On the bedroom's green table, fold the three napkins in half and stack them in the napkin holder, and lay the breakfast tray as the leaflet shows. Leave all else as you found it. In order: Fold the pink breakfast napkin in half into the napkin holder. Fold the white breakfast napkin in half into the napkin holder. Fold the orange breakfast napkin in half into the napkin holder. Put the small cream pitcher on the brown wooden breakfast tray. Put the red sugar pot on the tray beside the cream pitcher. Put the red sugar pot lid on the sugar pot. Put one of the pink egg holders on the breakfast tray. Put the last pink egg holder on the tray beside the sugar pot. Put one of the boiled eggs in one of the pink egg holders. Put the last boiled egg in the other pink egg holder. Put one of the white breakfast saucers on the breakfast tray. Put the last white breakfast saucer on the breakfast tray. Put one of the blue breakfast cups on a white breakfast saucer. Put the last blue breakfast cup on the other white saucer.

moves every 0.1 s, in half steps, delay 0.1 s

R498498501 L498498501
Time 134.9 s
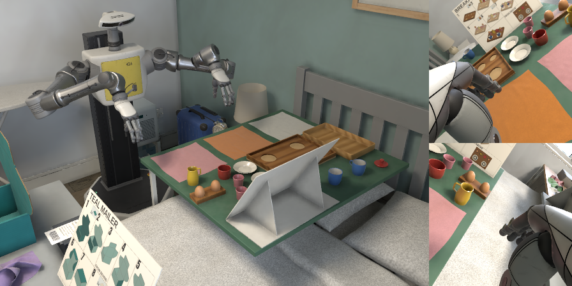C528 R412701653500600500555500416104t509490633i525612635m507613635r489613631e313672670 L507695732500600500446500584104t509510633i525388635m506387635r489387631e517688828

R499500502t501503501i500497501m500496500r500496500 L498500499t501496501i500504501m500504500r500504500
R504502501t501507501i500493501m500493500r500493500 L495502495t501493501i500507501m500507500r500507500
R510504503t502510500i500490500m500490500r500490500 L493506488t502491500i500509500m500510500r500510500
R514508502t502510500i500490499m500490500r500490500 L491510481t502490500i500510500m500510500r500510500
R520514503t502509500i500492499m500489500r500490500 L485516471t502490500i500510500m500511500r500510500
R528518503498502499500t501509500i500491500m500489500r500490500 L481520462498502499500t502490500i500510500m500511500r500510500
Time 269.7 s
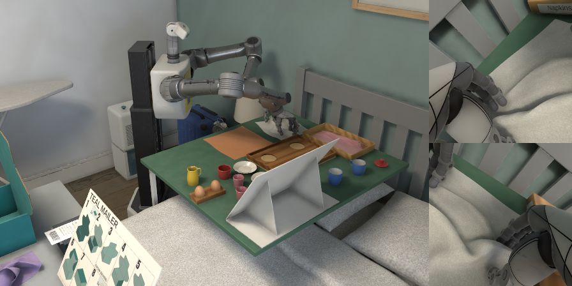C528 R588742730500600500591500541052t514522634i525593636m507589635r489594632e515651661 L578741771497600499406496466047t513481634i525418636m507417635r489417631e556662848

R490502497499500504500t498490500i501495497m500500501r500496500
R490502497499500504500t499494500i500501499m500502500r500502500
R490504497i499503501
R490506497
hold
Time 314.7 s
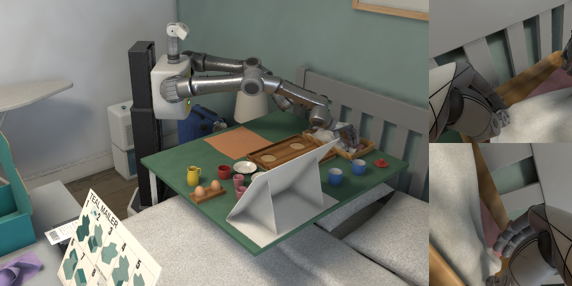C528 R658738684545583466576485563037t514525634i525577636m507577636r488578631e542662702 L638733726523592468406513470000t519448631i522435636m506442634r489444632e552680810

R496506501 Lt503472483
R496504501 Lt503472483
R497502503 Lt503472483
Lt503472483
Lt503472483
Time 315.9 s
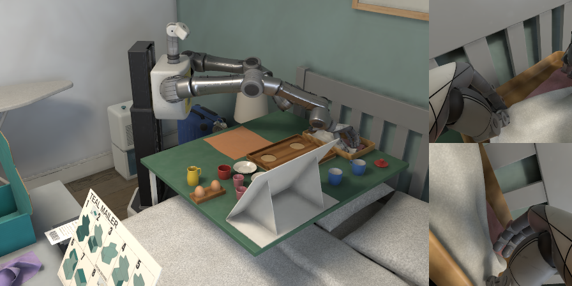C528 R659739683545583466576485563037t514525634i525577636m507577636r488578631e542663702 L638733726523592468406513470000t519448631i522435636m506442634r489444632e552681809

Lt503472483
Lt503472483
Lt503472483
Lt503472483
Lt503472483
Lt503472483
Rt500498501 Lt503472483
Lt503472483
Lt503472483
Rt500499501i500499500m500499500r500499500 Lt503472483
Lt503472483
R499502502t500501500 Lt503472483
Rt500503500i500498500m500499500r500497500 Lt503472483
R501504504t501508498i500496499m500498499r500493500 Lt503472483
R501502504t501513497i500494499m500497499 Lt503472483
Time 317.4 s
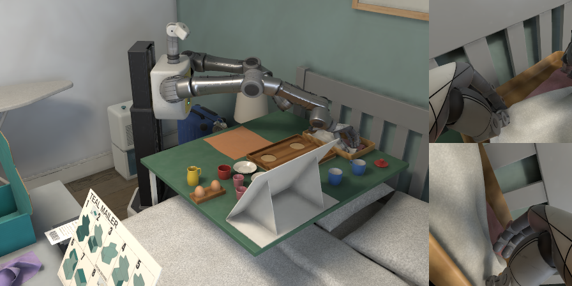C528 R659739683545583465576485563034t514526635i525575636m507576636r489575631e542664702 L638733726523592468406513470000t519448631i522435636m506442634r489444632e552681809

R500502506t501513497i499494499m500496499 Lt503472483
R500500506t500509498 Lt503472483
R500498506t500506499i500497499m500498500r500498500 Lt503472483
R501498504t499504499i500497499m500498500 Lt503472483
R501498504t499503500m500498500r500498500 Lt503472483
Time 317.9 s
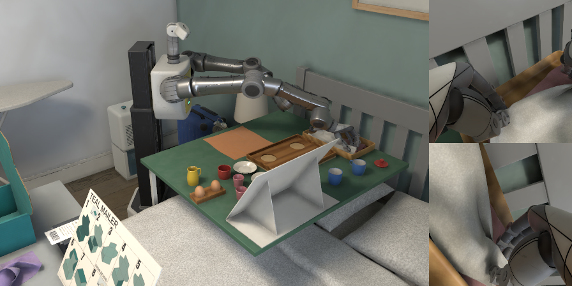C528 R660740684545583466576485563015t517539632i524568634m507572634r489569631e543665703 L638733726523592468406513470000t519448631i522435636m506442634r489444632e552680809

R500498506t499503500i500498500m500498500r500498500 Lt503472483
Rt499502500i500498500m500498500 Lt503472483
R498496506t499503499i500497500m500498500r500498500 Lt503472483
Rt499503499m500498500r500498500 Lt503472483
Rt499503499m500498500r500498500 Lt503472483
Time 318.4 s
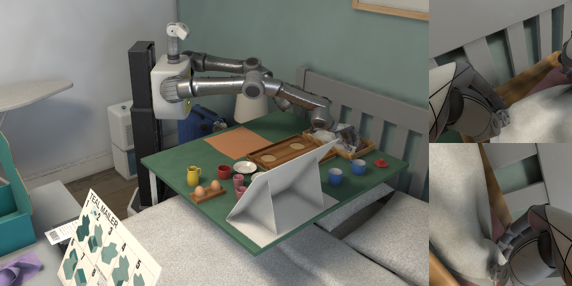C528 R661740685545583466576485563009t517542632i524565634m507568634r489566631e543666704 L638733726523592468406513470000t519448631i522435636m506442634r489444632e552680810

R496498501t499503500i500498500r500498500 Lt503472483
Rt499503500m500498500 Lt503472483
Rt499503500i500497500r500498500 Lt503472483
Rt499502500m500498500r500498500 Lt503472483
Rt499500500i500498500r500498500 Lt503472483
Rt499498501i500499500r500498500 Lt503472483
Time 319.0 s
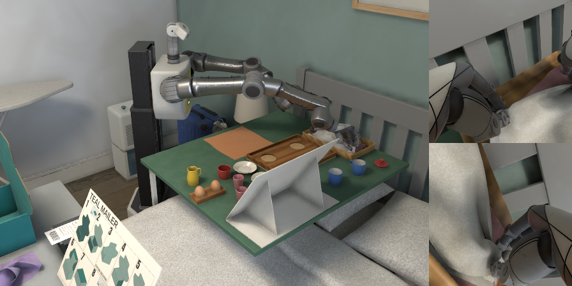C528 R661740685545583466576485563004t518544632i524563635m506565634r489562631e543666704 L638733726523592468406513470000t519448631i522435636m506442634r489444632e552680810

Rt499497501r500498500 Lt503472483
Rt499499500m500499500 Lt503472483
Rt500506498i499495499m500497500r500499500 Lt503472483
Rt501513495i499491497m500495499 Lt503472483
Rt501514495 Lt503472483
Rt501513495i499491497m500497498r500499500 Lt503472483
Rt501512496 Lt503472483
Rt501512496m500496499r500499500 Lt503472483
